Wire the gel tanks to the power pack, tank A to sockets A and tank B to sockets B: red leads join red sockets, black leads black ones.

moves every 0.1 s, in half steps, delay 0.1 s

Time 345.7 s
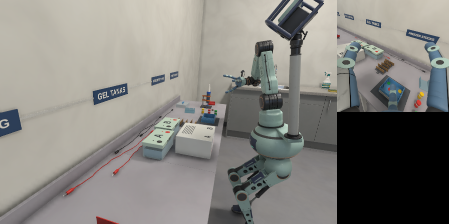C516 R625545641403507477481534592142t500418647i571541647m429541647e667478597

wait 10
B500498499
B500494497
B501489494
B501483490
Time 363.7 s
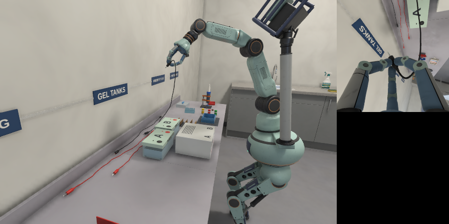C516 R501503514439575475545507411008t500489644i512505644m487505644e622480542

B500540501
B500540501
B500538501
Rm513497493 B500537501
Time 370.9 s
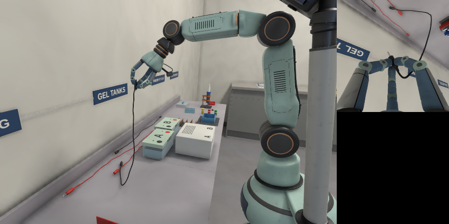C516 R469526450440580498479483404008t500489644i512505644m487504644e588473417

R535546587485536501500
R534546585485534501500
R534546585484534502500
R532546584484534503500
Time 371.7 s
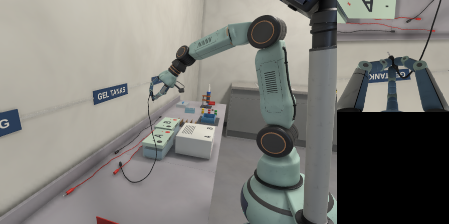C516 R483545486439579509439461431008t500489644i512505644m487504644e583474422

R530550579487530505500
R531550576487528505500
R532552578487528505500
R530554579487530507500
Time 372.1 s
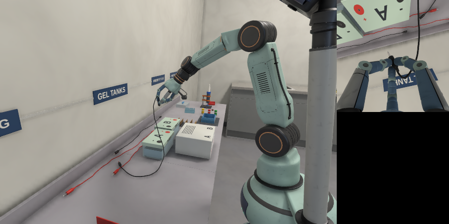C516 R491558506439578514426451453008t500489644i512505644m487504644e577478433

R531558580487530507500
R532560578487528507500
R529562577487528507500
R528564573488526508500
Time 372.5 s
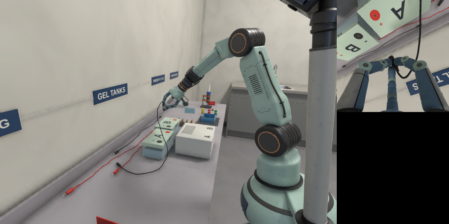C516 R497569522439577519421445472008t500489644i512505644m487504644e574481442

R526570567488524508500
R523576560487522507500
R516562539489516504500
R509544518492510503500
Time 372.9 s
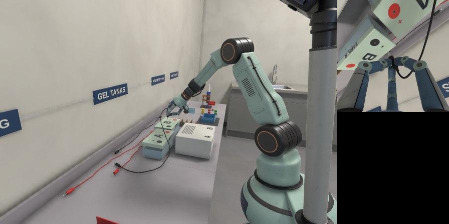C516 R503586538439576522422438494008t500489644i512505644m487504644e570491458

R505524507496506501500
R501506502
hold
Rm513497493
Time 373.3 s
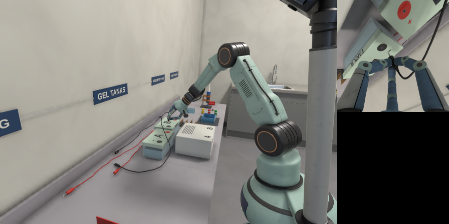C516 R504591540439576522422437499008t500489644i512505644m487504644e570492460

Rt500502500i483497491m515495492
Rt500508496i477494485m521492487
Rm522492486
Ri476493484
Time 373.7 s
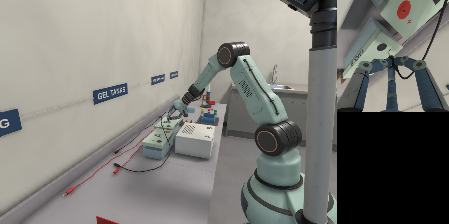C516 R504591539439576523422437499007t500491644i512504644m487504644e570492459

hold
hold
R503514508492500490500m522493486
R505526513486500479500
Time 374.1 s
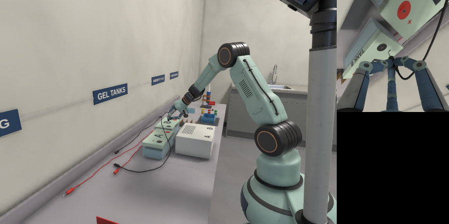C516 R504591539440577522421438499006t500491643i511504644m488504643e569493461

R500526513492500484500
R498520507
R497514503
R495512504
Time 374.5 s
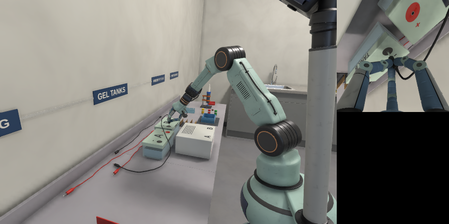C516 R504596542447583518416446502006t500491643i511504644m488504643e567496464

R497510503m522494486
R500510500
hold
R502502499
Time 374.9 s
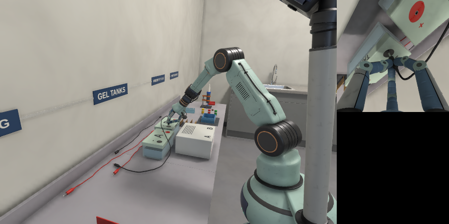C516 R504598542447583518416446502006t500492643i511504644m488504643e567497465

Rm523494486
Rt500505497
R500502500t500505498
R500508500
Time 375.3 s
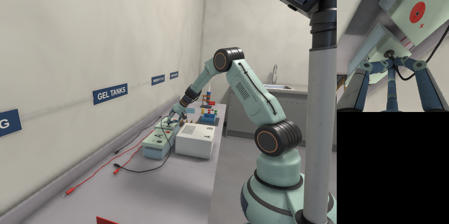C516 R504598542447583518416445502006t500492643i511504644m488504643e567497465

R500514500t500504498i476494485
R500512500i477495486m521495488
Rt500502499i484494490m515495492
Rt500501500i494498497m506499498
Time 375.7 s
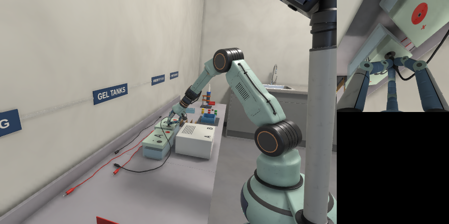C516 R504600542447583518416445502006t500492643i511504644m488504643e567498465

Rt500499500i501500500m499500500
Rt500497500i502502500m498502500
Rt500496500i502502500m497502500
hold
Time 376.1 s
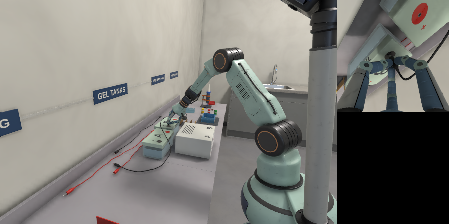C516 R504600542447583518416445502010t500490643i514506644m486505644e566498465

hold
Rm502499500
R498498501497500499500
R496490501492500490500
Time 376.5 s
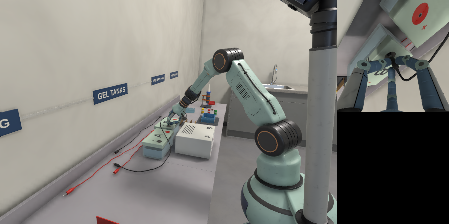C516 R504600542447583517416446503013t500488643i515507644m485505644e566498465

R494482502488500479500t500497501m500501500
R495480504486500473500
R495478504486500473500t500496501i501501501m499502501
R495478504486500473500t500496502i502502502m498503502
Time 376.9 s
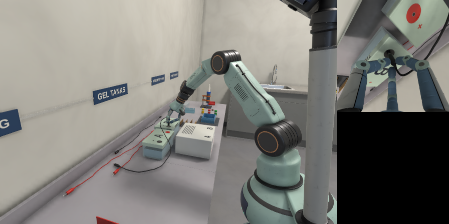C516 R503596542462592509408462507015t500485644i515507644m486506644e564501467

R497480503486500473500t500496502i502503502m497503502
R499488503492502484500t500496502i502503502m497503502
Ri502502501
hold
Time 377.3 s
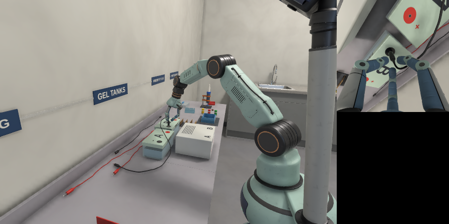C516 R503594542474597503404474510023t500480646i517510647m483509646e561505469

Rt500499500m499501500
Rt500504500i496498500m504498500
R497498499t500508497i489494495m510494495
R497498497t500504500i496498500m504498500
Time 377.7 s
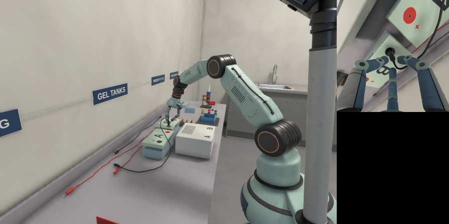C516 R503594542474596503404474510017t500483646i514508646m486508646e561505469

Rt500504501i497498501m503499501
R499500498i500500502
Rt500501500i499500500m501500500
Rt500511494i486492492m514492492
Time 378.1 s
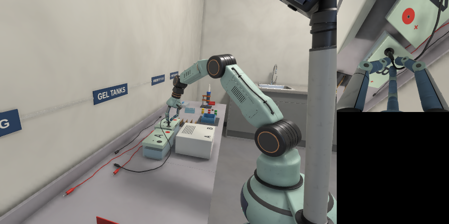C516 R503594542474596503404474509011t500487647i512507647m488507647e561504468

Rt500501500i499499500m501499500
Rt500507497i492495496m508495496
Rt500510495i486493491m514493491
R500502500t500515491i481490486m519490486
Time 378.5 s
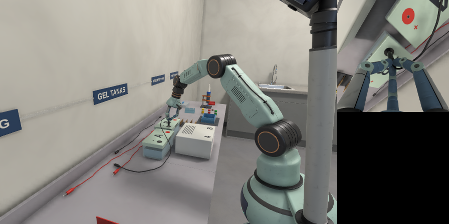C516 R503593542474596503404474509001t500491645i508504645m492504645e561504468

R500510500t500520487i475487479m525486479
R500518500t500520487i476487480m526485479
R500528500t500520487i476486480m526484478
R500536500t500521486i476485479m527484477
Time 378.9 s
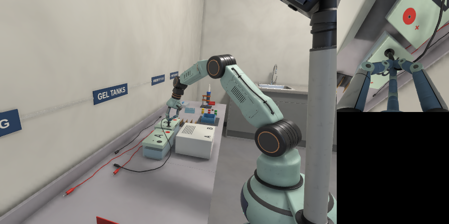C516 R503595542473596504404473509000t500494643i504503643m493505644e561505469

R500534500497500499500i476485478
R498522501t500520486
R498510501t500512492i484489487m519488486
R498496501t500497499i500499498m503497497
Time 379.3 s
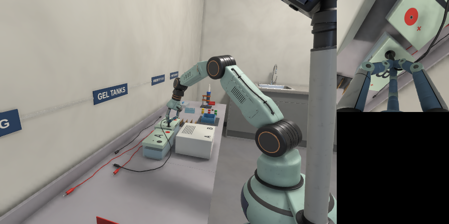C516 R503596542473596503404473510000t500494643i504503643m493505644e560505469

R498492501t500487503i513506504m490505503
R498490501t500485503i515508504m488507503
R500490500t500487504i515509505m487508504
Rt500495501i508505502m494504501
